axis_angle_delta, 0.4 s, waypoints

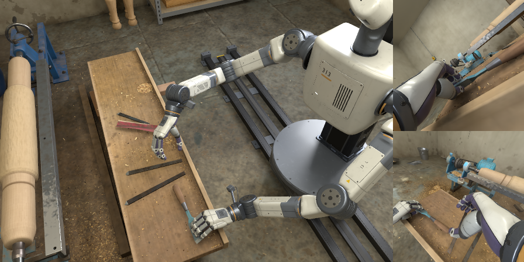R 626 -272 209, 8 48 -87, 99 7 13, 60, tips 15 9 124, 21 84 126, 4 85 126, -13 85 122, -28 87 109. L 685 -38 26, 75 -16 -64, -62 19 -76, 0, tips 15 -39 124, 26 -53 125, 4 -53 125, -13 -52 121, -27 -49 108. Base. Camera 933 390 1159, -35 -55 -76, -82 57 -4

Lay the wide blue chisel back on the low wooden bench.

right position: 0.0 0.0 0.0; gripper: 5.9; thumb: 0.0 0.0 0.0; index: 0.0 0.0 0.0; middle: 0.0 0.0 0.0; ring: 0.0 0.0 0.0; little: 0.0 -0.1 0.0
left position: -0.1 0.1 -0.5; rotation: -0.54 0.84 0.09 2.5; thumb: 0.2 -3.6 -2.0; index: -0.6 1.6 -0.7; middle: 0.1 1.0 -0.6; ring: 0.1 0.4 -0.2; little: 0.1 0.1 0.0
base: 0.0 0.0 0.0
